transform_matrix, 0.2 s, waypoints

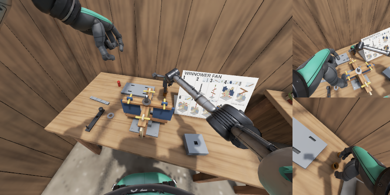R 688 -186 84, -1 1 -100, 98 -20 -1, 50, tips 15 15 124, 24 80 125, 7 80 125, -10 40 66, -21 39 60. L 455 68 450, -10 -37 -92, -96 27 -1, 35, tips 15 -13 111, 15 -81 112, 6 -44 74, -10 -40 66, -21 -39 59. Base. Head -3 41. Camera 123 -5 591, 68 -4 -73, -6 -100 1
right matrix: 0.204 0.979 -0.005 0.688 0.979 -0.204 0.006 -0.186 0.005 -0.007 -1.000 0.084; gripper: 0.050; thumb: 0.015 0.015 0.124; index: 0.024 0.080 0.125; middle: 0.007 0.080 0.125; ring: -0.010 0.040 0.066; little: -0.021 0.039 0.060
left matrix: -0.256 -0.962 -0.100 0.455 -0.888 0.274 -0.369 0.068 0.383 -0.006 -0.924 0.450; gripper: 0.035; thumb: 0.015 -0.013 0.111; index: 0.015 -0.081 0.112; middle: 0.006 -0.044 0.074; ring: -0.010 -0.040 0.066; little: -0.021 -0.039 0.059
base: 0.000 0.000 0.000
head: -0.059 0.724

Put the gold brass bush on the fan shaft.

right matrix: 0.269 0.963 0.000 0.696 0.963 -0.269 0.005 -0.196 0.005 -0.002 -1.000 0.072; thumb: 0.015 0.014 0.124; little: -0.021 0.038 0.060
left matrix: -0.256 -0.962 -0.100 0.455 -0.888 0.275 -0.370 0.068 0.383 -0.005 -0.924 0.450; thumb: 0.015 -0.012 0.111; index: 0.016 -0.081 0.111; middle: 0.006 -0.043 0.074; ring: -0.010 -0.040 0.065
